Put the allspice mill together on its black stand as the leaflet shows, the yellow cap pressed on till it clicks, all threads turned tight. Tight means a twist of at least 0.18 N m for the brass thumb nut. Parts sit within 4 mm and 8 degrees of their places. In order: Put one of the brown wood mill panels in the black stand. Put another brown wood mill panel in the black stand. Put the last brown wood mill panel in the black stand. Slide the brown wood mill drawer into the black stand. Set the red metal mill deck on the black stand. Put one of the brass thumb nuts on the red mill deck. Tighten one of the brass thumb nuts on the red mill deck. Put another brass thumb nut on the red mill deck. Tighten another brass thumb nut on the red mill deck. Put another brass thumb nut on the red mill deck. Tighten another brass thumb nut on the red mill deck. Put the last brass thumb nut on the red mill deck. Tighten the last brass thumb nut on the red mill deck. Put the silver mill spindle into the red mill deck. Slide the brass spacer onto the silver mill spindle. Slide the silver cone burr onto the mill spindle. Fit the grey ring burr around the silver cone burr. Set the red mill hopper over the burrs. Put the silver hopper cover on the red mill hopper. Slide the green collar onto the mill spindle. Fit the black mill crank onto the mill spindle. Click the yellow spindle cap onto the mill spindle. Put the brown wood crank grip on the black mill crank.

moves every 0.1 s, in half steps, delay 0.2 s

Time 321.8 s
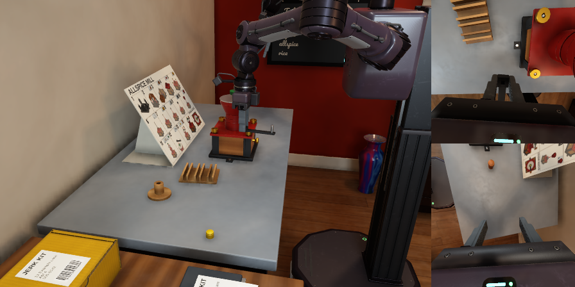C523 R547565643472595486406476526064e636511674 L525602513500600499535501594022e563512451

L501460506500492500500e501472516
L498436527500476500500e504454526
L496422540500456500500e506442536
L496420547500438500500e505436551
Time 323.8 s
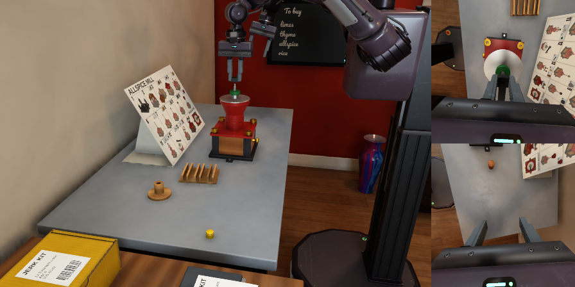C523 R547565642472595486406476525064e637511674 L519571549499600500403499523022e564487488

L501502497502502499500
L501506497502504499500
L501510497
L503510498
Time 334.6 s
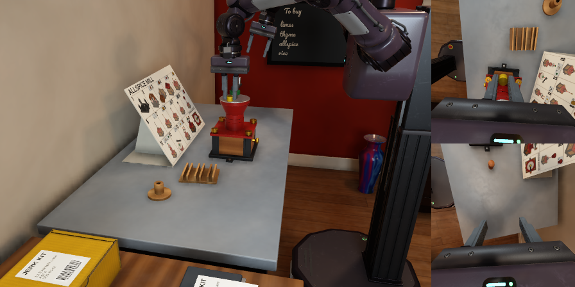C523 R547565642472595487406476525064e637511674 L515575521500600499403500523019e565492467

L518458594e505468581
L516468584e502480572
L513488567e494496555
L511508552e489506542
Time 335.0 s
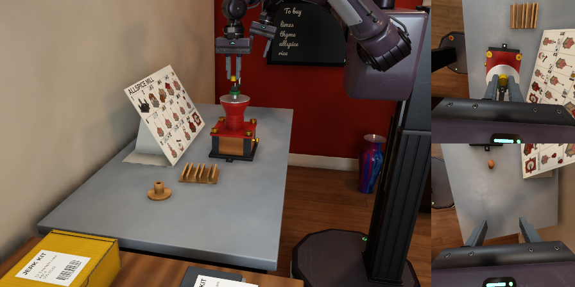C523 R547565643472595486406476525064e637511674 L518565543500600499403500523019e566485484

L506522529
L502526508
L502516496
hold
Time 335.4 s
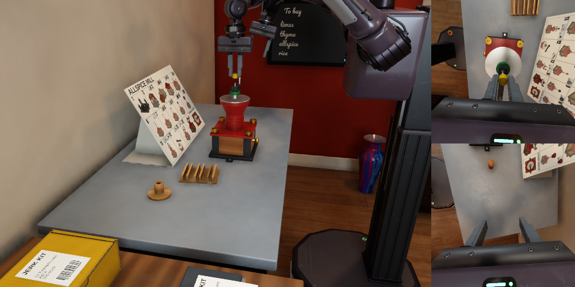C523 R547565643472595486406476525064e637511674 L519569551500600499403500523019e564487490

L502498496
hold
hold
hold
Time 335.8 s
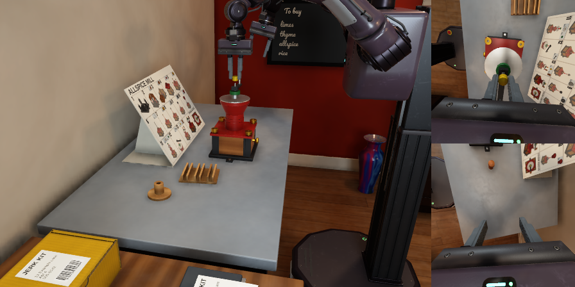C523 R547565642472595486406476525064e637511674 L520570550500600499403500523019e563487489

L501500494
L500502493
hold
L501500494
hold
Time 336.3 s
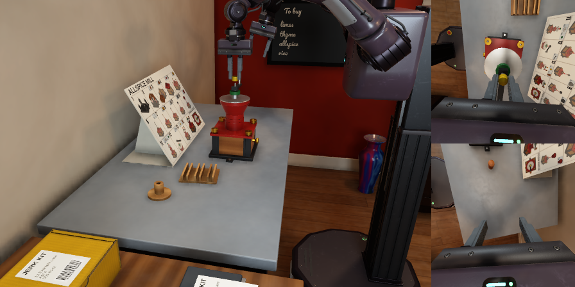C523 R547565643472595486406476525064e637511674 L519570550500600499403500523019e563487489

hold
hold
L504502500
L504506500502500499500
L504508500
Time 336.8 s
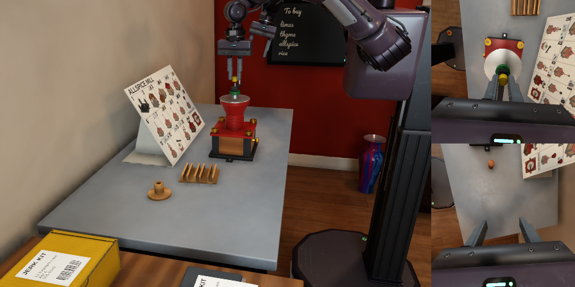C523 R547565643472595486406476525064e637511674 L519570550500600499403500523019e563487489

L502510499
L502510496
L502508496
L501508494
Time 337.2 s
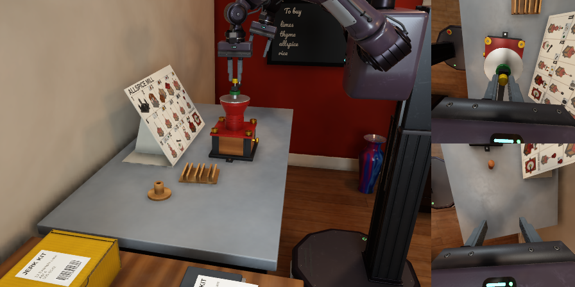C523 R547565642472595486406476525064e637511674 L519572550501600500403501523019e562489488

L500508493
L501508494
L502506496
hold
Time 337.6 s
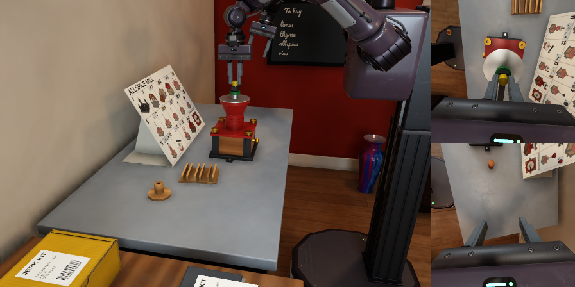C523 R547565643472595486406476525064e637511674 L519574550501600500403501523019e562489488

hold
hold
L501506497
L501508497
L502510496
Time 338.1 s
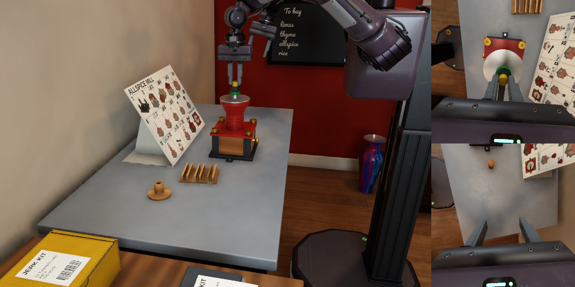C523 R547565643472595486406476525064e637511674 L519574550500600500403500523019e562489488

L502512496
L502516496
L502518496
L501520494
L501522494
